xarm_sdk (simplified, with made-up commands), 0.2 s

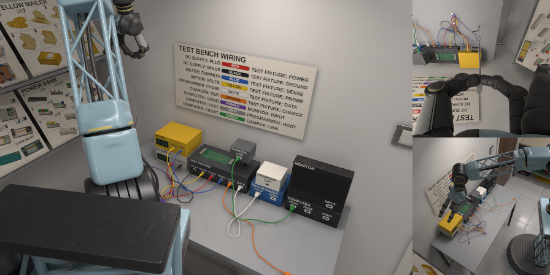R 787 229 594, 19 -1 -98, 36 93 6, 0, tips 0 -13 158, 30 119 162, 0 6 160, -30 125 156. Base. Camera -403 -237 975, 85 12 -52, 15 -99 2
arm.set_servo_cartesian([787.1, 229.5, 593.9, 176.3, 10.4, 158.1])
arm.set_gripper_position(0)
arm.move_thumb(0.0, -13.4, 158.0)
arm.move_index(30.3, 119.4, 161.6)
arm.move_middle(0.0, 6.1, 160.4)
arm.move_ring(-30.3, 124.9, 156.1)
base.move(0.0, 0.0, 0.0)

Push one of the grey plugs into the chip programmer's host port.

arm.set_servo_cartesian([787.0, 229.4, 594.0, 176.3, 10.3, 158.2])
arm.move_thumb(0.0, -2.3, 151.3)
arm.move_index(30.3, 124.1, 157.2)
arm.move_middle(0.0, -12.2, 147.9)
arm.move_ring(-30.3, 124.8, 156.2)
base.move(-0.1, 0.0, 0.0)
